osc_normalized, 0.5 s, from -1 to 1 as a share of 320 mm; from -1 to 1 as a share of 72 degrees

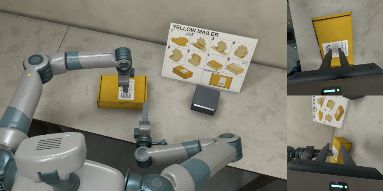R 514 -143 122, 96 13 -26, -26 -4 -96, 48. L 623 -28 103, 1 0 -100, 99 14 1, 27. Base. Camera -73 -227 1396, 46 7 -89, 17 -99 1

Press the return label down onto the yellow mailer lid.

[0.009, -0.103, 0.009, 0.006, -0.002, 0.001, 0.06, -0.013, -0.003, -0.055, 0.002, -0.012, 0.000, 0.58, 0.000, 0.000, 0.000]
